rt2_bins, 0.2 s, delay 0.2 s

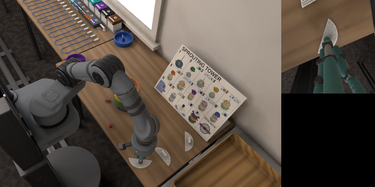R 294 -341 54, 0 0 -100, 30 -96 1, 21. Base. Camera -21 -618 1092, 41 44 -80, 79 -61 8

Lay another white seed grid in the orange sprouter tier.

0 128 128 120 128 128 128 207 128 128 128
